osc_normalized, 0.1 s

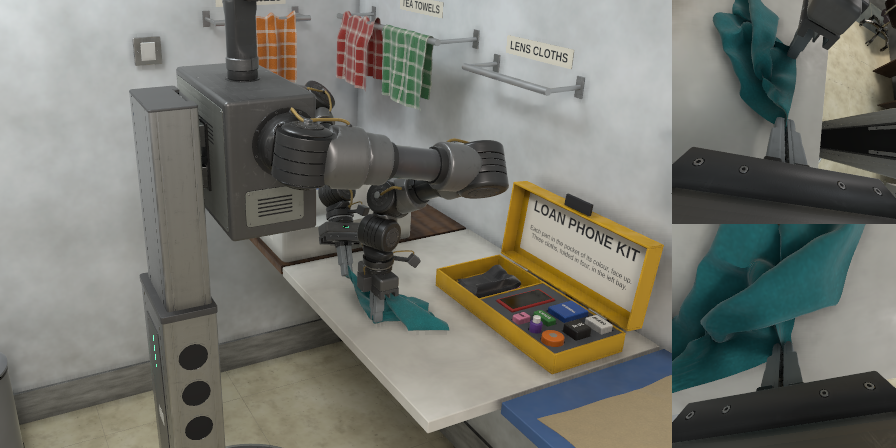R 312 -107 793, 0 0 -100, 1 -100 0, 2. L 314 57 832, -16 -62 -77, -98 -1 21, 2. Base. Camera -403 -1389 1648, 39 83 -39, 90 -43 1

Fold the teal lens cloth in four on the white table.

[0.004, -0.006, 0.025, 0.004, 0.018, 0.001, 0.91, 0.002, -0.003, 0.011, 0.007, -0.007, 0.000, 0.90, 0.000, 0.000, 0.000]
